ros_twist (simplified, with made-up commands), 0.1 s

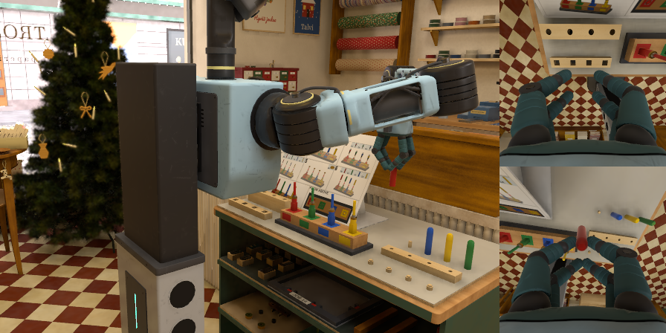R 490 -149 232, 0 0 -100, 17 -99 0, 11, tips 19 -15 130, 19 12 131, -19 6 129, -19 -7 129. L 371 281 195, 0 -1 -100, 0 -100 1, 30, tips 18 23 131, 19 -23 131, -19 -23 131, -19 23 131. Base. Camera -482 -801 481, 59 77 -23, 79 -61 1

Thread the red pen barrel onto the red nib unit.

right_twist: {linear: {x: -0.062, y: 0.167, z: -0.003}, angular: {x: 0.00, y: -0.01, z: 1.89}}
right_gripper: {position: 0.000}
right_thumb: {thumb_x: 0.000, thumb_y: 0.000, thumb_z: 0.000}
right_index: {index_x: 0.000, index_y: 0.000, index_z: 0.000}
right_middle: {middle_x: 0.000, middle_y: 0.000, middle_z: 0.000}
right_ring: {ring_x: 0.000, ring_y: 0.000, ring_z: 0.000}
left_twist: {linear: {x: 0.000, y: 0.000, z: 0.000}, angular: {x: 0.00, y: 0.00, z: 0.00}}
left_gripper: {position: 0.030}
left_thumb: {thumb_x: 0.000, thumb_y: 0.000, thumb_z: 0.000}
left_index: {index_x: 0.000, index_y: 0.000, index_z: 0.000}
left_middle: {middle_x: 0.000, middle_y: 0.000, middle_z: 0.000}
left_ring: {ring_x: 0.000, ring_y: 0.000, ring_z: 0.000}
cmd_vel: {linear: {x: 0.000, y: 0.000}, angular: {z: 0.00}}
